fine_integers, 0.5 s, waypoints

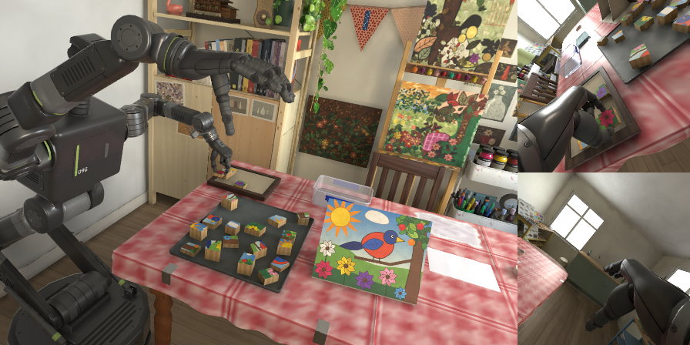R 749 -243 551, 63 8 -77, 76 15 63, 96, tips 15 -12 123, 21 106 124, 4 106 125, -13 107 122, -28 104 102. L 334 467 62, 1 1 -100, -100 -3 -1, 20, tips 15 -23 124, 15 -70 125, 7 -45 63, -10 -43 56, -22 -42 50. Base. Camera 961 -781 702, -31 86 -41, 91 39 12
74921,-24334,55089,16566,19880,6768,9600,1495,-1208,12305,2111,10570,12422,396,10636,12531,-1254,10674,12161,-2815,10439,10221,33369,46663,6192,-22476,21794,-61,1995,1526,-2271,12393,1541,-7029,12512,664,-4503,6279,-972,-4317,5568,-2215,-4205,5045,0,0,0

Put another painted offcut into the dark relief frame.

74950,-24320,55070,16572,19887,6759,9600,1492,-1200,12307,2112,10562,12425,393,10631,12533,-1256,10666,12164,-2816,10434,10224,33369,46835,4120,-22478,21795,-63,502,1826,-3871,11993,1709,-5461,12140,666,-4509,6278,-981,-4337,5565,-2185,-4207,5036,21,21,4
